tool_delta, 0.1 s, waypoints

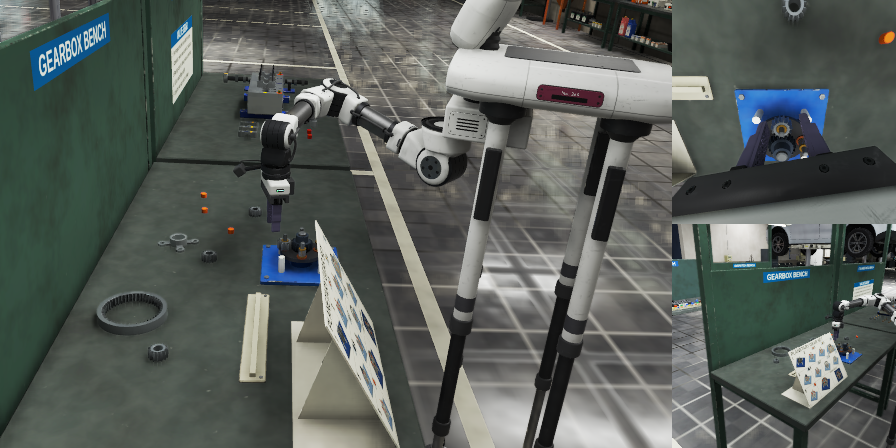R -106 666 1479, 0 100 0, -29 -1 96, 42. Base. Camera 786, 3 41 91, 100 -7 0

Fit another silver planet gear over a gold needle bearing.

R573525501501500500509 B500499500
